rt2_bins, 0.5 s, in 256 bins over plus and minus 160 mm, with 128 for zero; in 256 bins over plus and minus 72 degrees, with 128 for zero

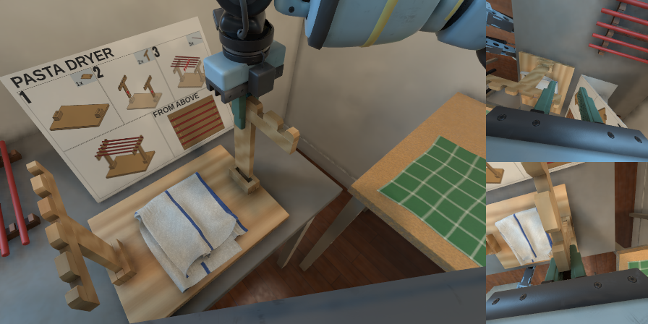R 499 -56 226, 0 1 -100, 51 -86 0, 12. L 397 356 282, -1 -21 -98, 85 52 -12, 40. Base. Head -8 53. Camera 193 -10 508, 60 -8 -80, -14 -99 0

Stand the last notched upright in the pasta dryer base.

0 127 128 118 128 128 128 255 128 128 128 128 128 128 162 128 128 128 128 128
